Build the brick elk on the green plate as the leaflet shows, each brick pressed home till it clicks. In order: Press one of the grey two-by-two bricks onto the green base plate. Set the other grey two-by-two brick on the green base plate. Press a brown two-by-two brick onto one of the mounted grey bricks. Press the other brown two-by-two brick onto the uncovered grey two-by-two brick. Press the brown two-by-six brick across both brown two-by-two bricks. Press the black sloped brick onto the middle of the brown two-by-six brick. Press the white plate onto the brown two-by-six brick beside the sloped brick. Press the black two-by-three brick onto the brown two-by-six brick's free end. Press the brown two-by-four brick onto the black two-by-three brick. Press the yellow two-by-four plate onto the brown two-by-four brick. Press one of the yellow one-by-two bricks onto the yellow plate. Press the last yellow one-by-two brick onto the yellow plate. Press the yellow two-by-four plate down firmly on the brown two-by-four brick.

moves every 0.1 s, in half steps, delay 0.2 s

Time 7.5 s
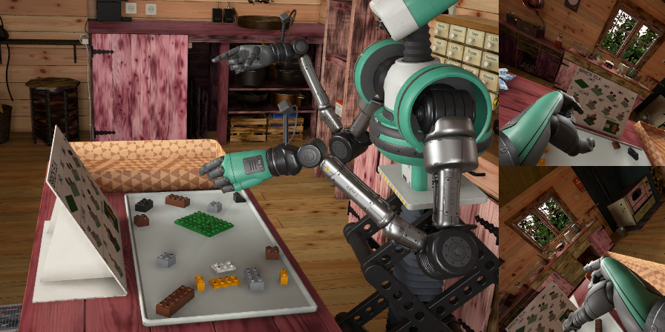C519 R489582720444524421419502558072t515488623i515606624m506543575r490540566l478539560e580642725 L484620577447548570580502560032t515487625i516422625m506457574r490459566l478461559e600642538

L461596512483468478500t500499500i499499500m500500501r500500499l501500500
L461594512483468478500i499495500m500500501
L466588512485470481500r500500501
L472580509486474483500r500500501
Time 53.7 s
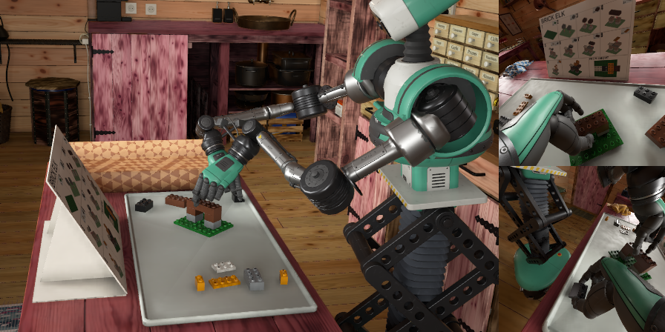C519 R497673693533594509527500404015t516526624i515566625m506545563r490542556l478542551e548613734 L476662646473594520563501578026t516482624i515425625m507457572r490459562l479460557e546626583

Li500499500
Lt499505501i499493501r500500501l500500501
Lt499516502i499482501
Lt500523501i500476500r500500502
Lt500523498i501478497
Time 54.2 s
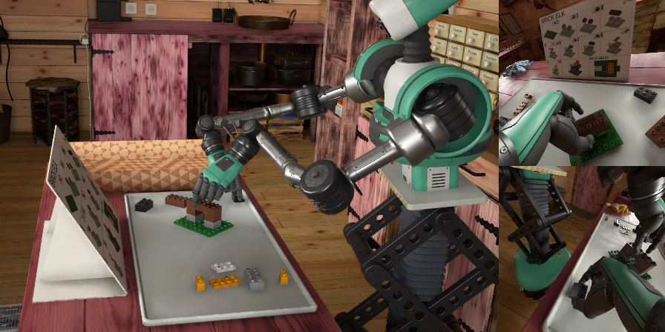C519 R497673693533594509527500404015t516526624i515566625m506545563r490542556l478542551e548613734 L476662646473594520563501578037t515488625i514416626m506457574r490459564l478461559e546626583

Lt500515497l501500501
Lr500501501
hold
hold
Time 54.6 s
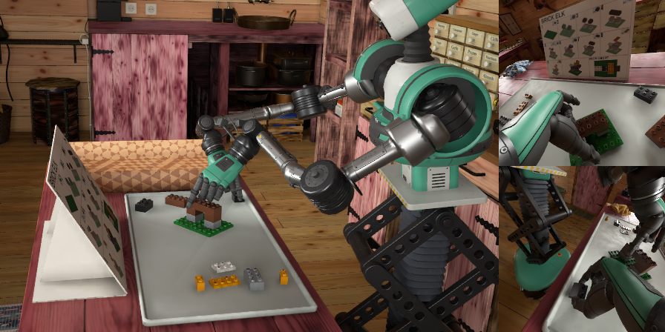C519 R497673693533594509527500404015t516526624i515566625m506545563r490542556l478542551e548613734 L476662646473594520563501578070t515511623i515395624m506457574r490459565l479461560e546626583

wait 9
Rt501530489r500501499
hold
hold
hold
Rt502527491i505473490
Rt501525492i504475491 Le512514509
